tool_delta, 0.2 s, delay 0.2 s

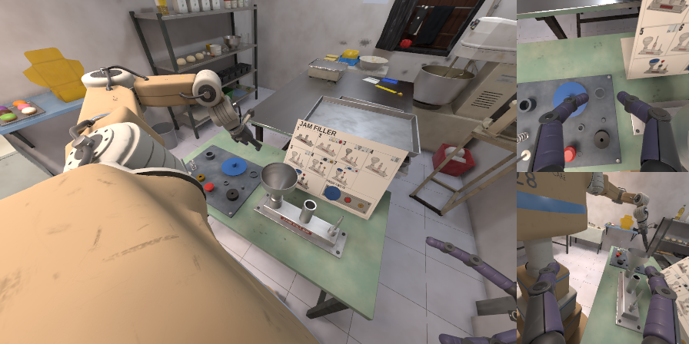R 309 343 58, -91 14 39, 36 -16 92, 126, tips 0 -74 146, 0 74 147. L -28 436 559, 30 85 43, 81 1 -59, 43, tips 0 30 146, 0 -29 146. Base. Head 54 47. Camera 1439, 0 73 69, 100 0 0

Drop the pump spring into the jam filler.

R500500500500500500500 L463391490513490477500t500500500i500500500 B500500500
